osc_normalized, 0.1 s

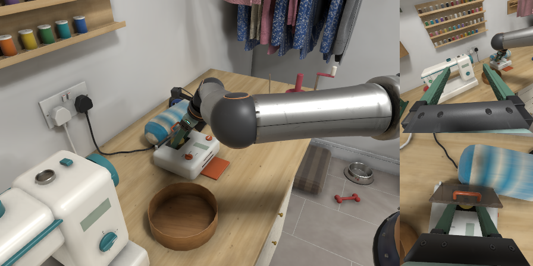R 385 -641 63, 36 -35 -87, -71 -70 -1, 44. L 395 0 361, 45 -89 -7, -88 -43 -18, 80. Camera 482 57 580, -19 -80 -57, -97 25 -3

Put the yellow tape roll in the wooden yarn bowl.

[-0.001, -0.004, -0.003, 0.000, 0.000, 0.000, -0.09, 0.000, 0.000, 0.000, 0.000, 0.000, 0.000, -1.00]
